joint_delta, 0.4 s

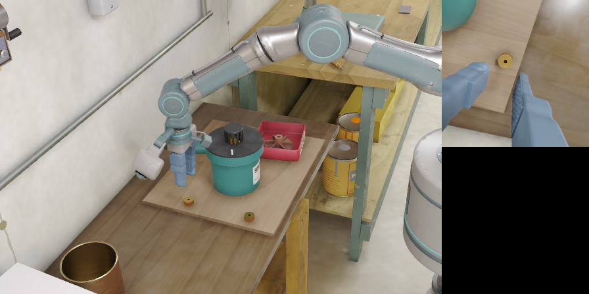R joints -25 61 59 0 57 20, 693 315 107, 4 1 -100, -10 100 1, 34. Torso joints 204. Base. Camera -58 1294 1017, 45 -70 -55, -86 -50 -6

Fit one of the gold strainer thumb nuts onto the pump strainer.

R500553455499521543500 B500500500
